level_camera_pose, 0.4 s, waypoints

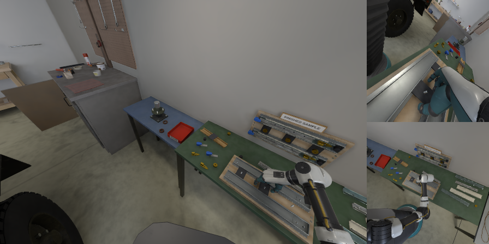R 417 666 271, 0 100 0, -87 0 50, 40, tips 15 10 124, 15 87 125, 6 44 73, -10 41 64, -22 40 58. Base. Camera 698, 0 64 77, 100 0 0
R604667318500600500413500550040t500500500i500500500m500500500r500500500l500500500 B500500500

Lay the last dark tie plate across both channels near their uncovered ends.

R604654318500600500413500549020t500508500i501489500m500500499r500499500l501500500
